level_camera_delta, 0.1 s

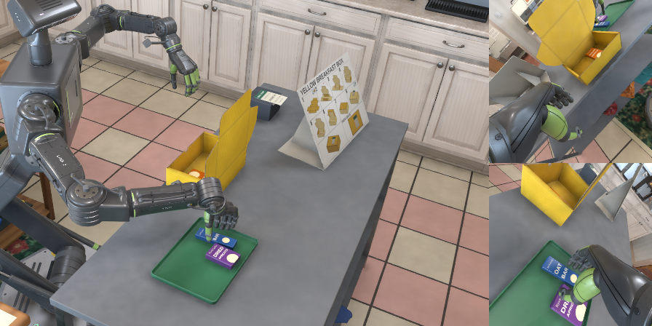R 3 1071 1162, -4 100 -9, 38 10 92, 50, tips 15 15 124, 22 80 126, 4 80 125, -12 80 121, -27 82 109. L -149 955 1769, -1 100 -1, -76 0 65, 52, tips 15 -13 124, 21 -80 126, 4 -80 125, -12 -81 121, -27 -83 110. Base. Camera 1946, 5 58 81, 100 -8 0

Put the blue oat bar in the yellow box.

R501497517510500495499t500500500i499499500m499500500r500500500l500501500 L499500500500500500501t500500500i500500500m500499500r500500500 B500500500
